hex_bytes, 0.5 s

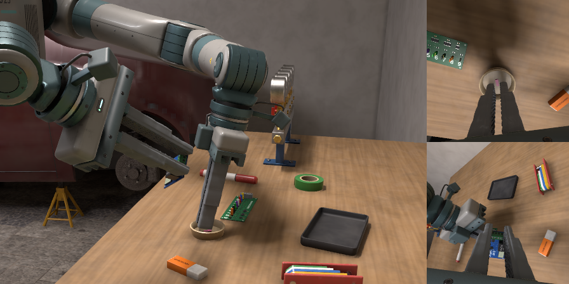R -44 191 636, 67 54 51, -15 77 -62, 19. L -9 334 756, -21 98 -4, 17 0 -98, 9. Camera 1202, 0 25 97, 100 -1 0

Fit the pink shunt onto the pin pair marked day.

800800800800800800FFF7FD80383580681981CECE
